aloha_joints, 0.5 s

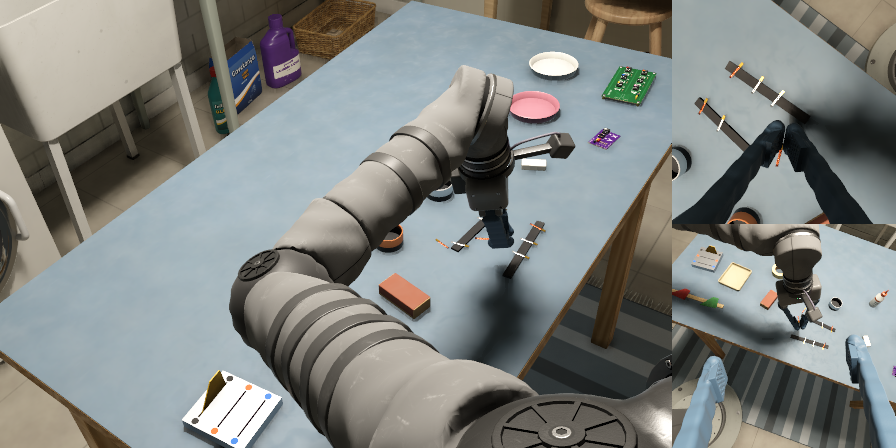R joints 71 54 -40 143 -127 102 -17, 412 -115 352, 45 51 -73, 87 -43 24, 124. L joints 65 18 -71 83 -143 98 94, 589 -4 64, 11 -24 -96, -89 40 -21, 1. Camera -97 367 767, 74 -15 -66, -27 -96 -9
[1.139, 0.321, -1.240, 1.457, -2.495, 1.710, 1.645, 0.00, 1.234, 0.948, -0.701, 2.489, -2.210, 1.775, -0.302, 1.00]

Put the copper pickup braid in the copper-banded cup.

[0.954, 0.443, -0.951, 1.504, -2.455, 1.552, 1.835, 0.00, 1.236, 0.947, -0.703, 2.488, -2.212, 1.777, -0.302, 1.00]
